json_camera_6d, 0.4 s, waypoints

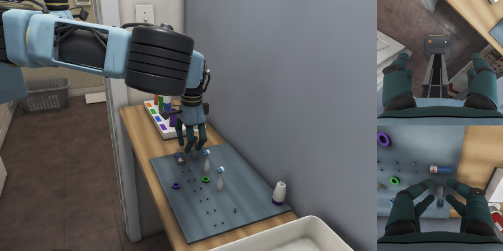R 4 55 806, -2 88 48, -42 -44 79, 23, tips 19 -19 131, 19 19 131, -19 20 131, -19 -20 132. L -352 -194 791, -2 88 48, 83 28 -48, 112, tips 19 66 131, 19 -66 131, -19 -66 131, -19 66 131. Base. Camera 494, 2 -88 -48
{"right": {"position": [0.004, 0.055, 0.806], "rotation": [-0.907, 0.182, -0.380, -0.421, -0.441, 0.793], "gripper": 0.023, "thumb": [0.019, -0.019, 0.131], "index": [0.019, 0.019, 0.131], "middle": [-0.019, 0.020, 0.131], "ring": [-0.019, -0.020, 0.132]}, "left": {"position": [-0.352, -0.194, 0.791], "rotation": [0.558, -0.388, 0.733, 0.829, 0.283, -0.481], "gripper": 0.112, "thumb": [0.019, 0.066, 0.131], "index": [0.019, -0.066, 0.131], "middle": [-0.019, -0.066, 0.131], "ring": [-0.019, 0.066, 0.131]}, "base": [0.000, 0.000, 0.000]}

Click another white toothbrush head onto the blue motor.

{"right": {"position": [0.004, 0.067, 0.812], "rotation": [-0.906, 0.185, -0.380, -0.422, -0.441, 0.792], "gripper": 0.023, "thumb": [0.019, -0.020, 0.131], "index": [0.019, 0.019, 0.131], "middle": [-0.019, 0.020, 0.131], "ring": [-0.019, -0.020, 0.131]}, "left": {"position": [-0.352, -0.194, 0.791], "rotation": [0.558, -0.389, 0.733, 0.829, 0.283, -0.482], "gripper": 0.112, "thumb": [0.019, 0.066, 0.131], "index": [0.019, -0.066, 0.131], "middle": [-0.019, -0.066, 0.131], "ring": [-0.019, 0.066, 0.131]}, "base": [0.000, 0.000, 0.000]}
